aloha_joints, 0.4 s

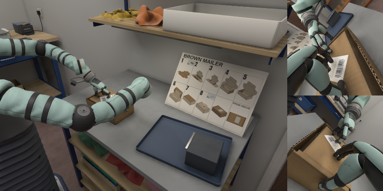R joints 56 47 -34 60 142 -101 -52, 558 -229 871, -1 24 -97, -7 97 24, 64, tips 13 1 105, 18 77 105, 3 77 105. L joints 82 26 -79 85 69 -42 32, 519 -116 871, 15 -12 -98, -41 89 -17, 31, tips 13 -9 91, 13 -69 92, 5 -36 62. Torso joints 227. Base. Camera 138 -919 1415, 54 66 -52, 77 -63 -1
[1.433, 0.454, -1.372, 1.487, 1.196, -0.741, 0.558, 0.38, 0.013, -0.009, 0.091, 0.013, -0.069, 0.092, 0.005, -0.036, 0.062, 0.981, 0.817, -0.589, 1.048, 2.474, -1.755, -0.914, 0.79, 0.013, 0.001, 0.105, 0.018, 0.077, 0.105, 0.003, 0.077, 0.105, 0.227, 0.000, 0.000, 0.000]

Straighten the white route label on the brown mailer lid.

[1.439, 0.434, -1.373, 1.455, 1.208, -0.732, 0.541, 0.37, 0.013, -0.010, 0.091, 0.013, -0.069, 0.091, 0.005, -0.036, 0.063, 0.987, 0.810, -0.599, 1.035, 2.461, -1.755, -0.913, 0.80, 0.013, 0.002, 0.105, 0.018, 0.077, 0.105, 0.004, 0.077, 0.106, 0.226, 0.000, 0.000, 0.000]
